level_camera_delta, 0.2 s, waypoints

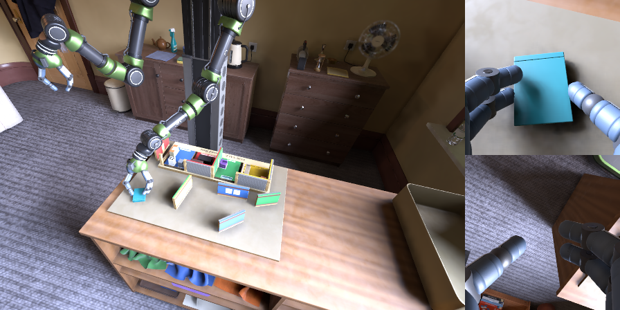R -701 472 877, 0 100 0, 95 0 31, 30, tips 0 -24 146, 12 23 146, -12 23 147. L -348 793 586, 14 70 -70, -99 14 -5, 42, tips 0 31 145, 12 -26 146, -12 -31 146. Base. Camera 825, 6 68 73, 100 -8 0

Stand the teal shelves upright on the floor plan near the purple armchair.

R500500500500500500499t500500500i500500500m500500500 L501496500500500499483t500490498i500505499m500510498 B500500500
